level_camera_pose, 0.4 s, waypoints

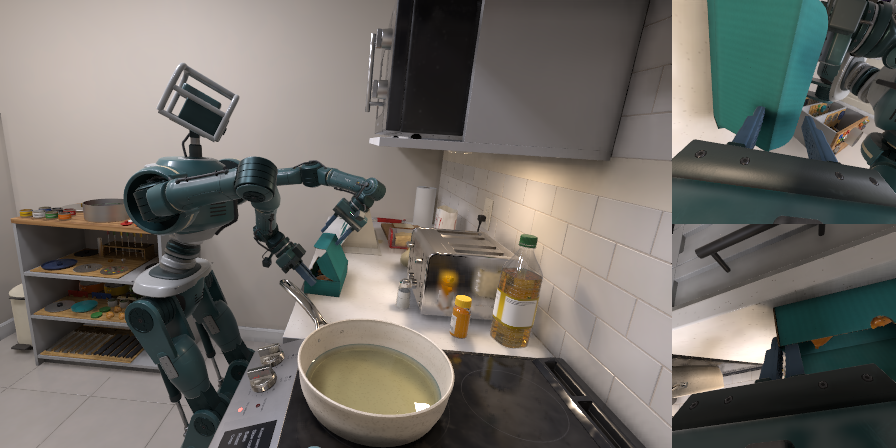R -47 426 988, 71 70 -11, 15 0 99, 6. L 5 315 1116, -60 79 9, -78 -61 12, 53. Base. Camera 470, 1 24 97, 100 -6 0
R488607497571570489515500599006 L501579529440579509422439512053 B500500500

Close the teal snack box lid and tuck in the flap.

R488606497571570489515500599000 L500581529457590507411456514048
